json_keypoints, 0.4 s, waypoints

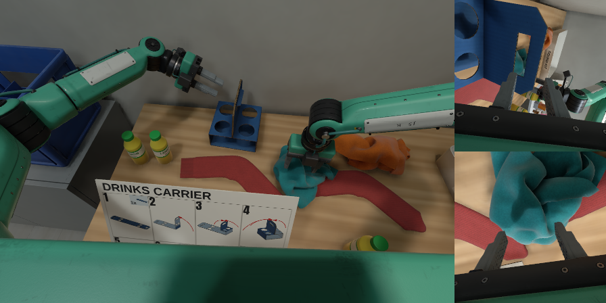R 464 -206 105, 0 0 -100, -17 -99 0, 70. L 675 54 217, -14 -89 -43, -6 -43 90, 39. Base. Camera 126 2 681, 56 2 -83, 3 -100 0
{"right": {"points": [463.9, -205.4, 225.2, 471.9, -161.7, 105.1, 457.1, -249.9, 105.4]}, "left": {"points": [691.8, 160.8, 269.0, 673.5, 41.2, 243.8, 677.3, 66.6, 190.3]}, "base": [0.0, 0.0, 0.000]}

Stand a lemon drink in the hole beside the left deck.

{"right": {"points": [464.5, -205.8, 150.6, 472.6, -162.0, 30.6, 457.8, -250.3, 30.7]}, "left": {"points": [692.6, 160.8, 268.3, 674.3, 41.1, 243.3, 678.1, 66.5, 189.8]}, "base": [0.0, -0.1, 0.000]}
